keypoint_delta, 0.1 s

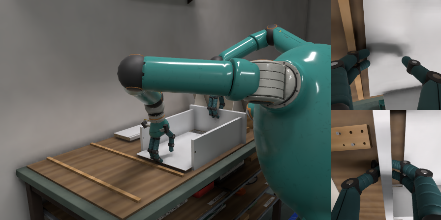R 233 359 1360, 2 100 1, -67 2 -74, 9, tips 0 -12 145, 12 14 145, -12 15 145. L -14 436 1085, 15 97 18, 64 -23 74, 60, tips 0 39 145, 12 -38 146, -12 -38 146. Base. Camera 480, -1 24 97, 100 3 0

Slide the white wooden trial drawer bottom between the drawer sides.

R499501499493500492505500506t500529483i500477489m500475487 L505507505500500498506500505t500500500i500501501m500501501 B500500500
